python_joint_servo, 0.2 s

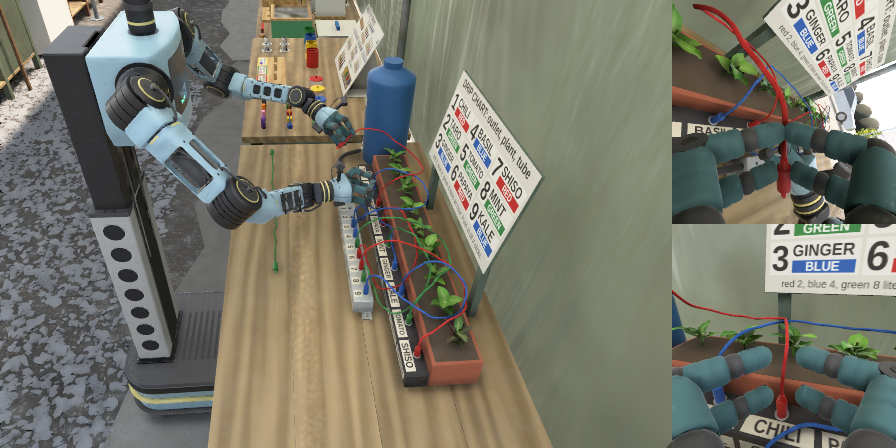R joints 45 25 -90 77 121 52 32, 621 -56 124, 97 23 -1, 23 -97 2, 17, tips 19 -16 109, 19 16 109, -19 17 109, -19 -17 109. L joints 18 37 -34 103 69 -26 120, 566 70 192, 64 -71 -29, -20 -52 83, 0, tips 19 7 109, 19 -6 109, -19 -11 108, -19 12 108. Torso joints 790. Base. Camera 371 -1200 926, 10 77 -63, 99 -10 3
right.servo_j([0.785, 0.443, -1.563, 1.345, 2.106, 0.910, 0.556])
right.gripper.move(0.017)
right.move_thumb(0.019, -0.016, 0.109)
right.move_index(0.019, 0.016, 0.109)
right.move_middle(-0.019, 0.017, 0.109)
right.move_ring(-0.019, -0.017, 0.109)
left.servo_j([0.308, 0.638, -0.595, 1.797, 1.200, -0.452, 2.099])
left.gripper.move(0.000)
left.move_thumb(0.019, 0.007, 0.109)
left.move_index(0.019, -0.006, 0.109)
left.move_middle(-0.019, -0.011, 0.108)
left.move_ring(-0.019, 0.012, 0.108)
torso.move(0.790)
base.move(0.000, 0.000, 0.000)

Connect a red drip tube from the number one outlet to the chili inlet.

right.servo_j([0.800, 0.583, -1.540, 1.604, 2.202, 0.968, 0.413])
right.gripper.move(0.016)
right.move_index(0.019, 0.017, 0.109)
left.servo_j([0.273, 0.579, -0.632, 1.803, 1.000, -0.374, 2.052])
left.move_thumb(0.019, 0.002, 0.106)
left.move_index(0.019, 0.001, 0.103)
left.move_middle(-0.019, -0.004, 0.104)
left.move_ring(-0.019, 0.005, 0.103)
